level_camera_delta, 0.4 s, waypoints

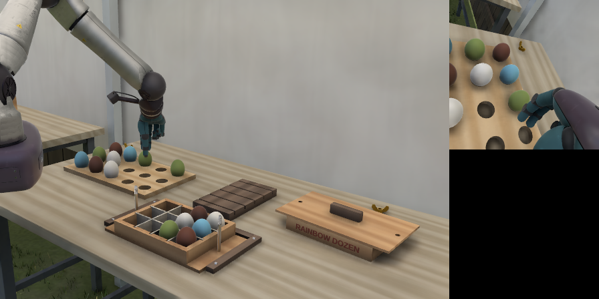R -222 416 1336, -3 100 -1, -14 1 99, 51, tips 15 14 125, 24 79 125, 7 80 125, -10 41 66, -21 39 59. Base. Camera 515, 1 29 96, 100 -3 0

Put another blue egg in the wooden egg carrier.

R423517643500500498500t500500500i500500500m500500500r500500499l500500500
